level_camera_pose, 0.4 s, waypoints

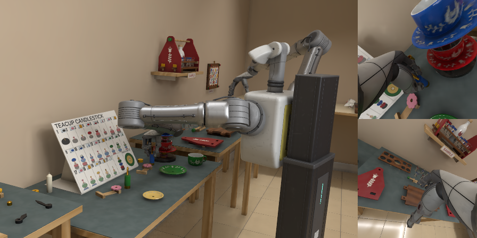R 365 239 2115, 0 100 0, -76 0 65, 104, tips 9 -10 133, 25 112 135, 7 113 135, -11 113 131. L -108 512 1745, 0 100 0, 76 0 -65, 21, tips 15 -31 135, 26 -69 136, 6 -68 136, -11 -44 72. Base. Camera 570, 1 19 98, 100 -5 0
R591560779500600500424500565104t500500500i500500500m500500500r500500500 L473628686500600500576500435021t500500500i500500500m500500500r500500500 B500500500

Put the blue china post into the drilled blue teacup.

L473628686500600500576500434004t502485496i499507498m500508498r500500498
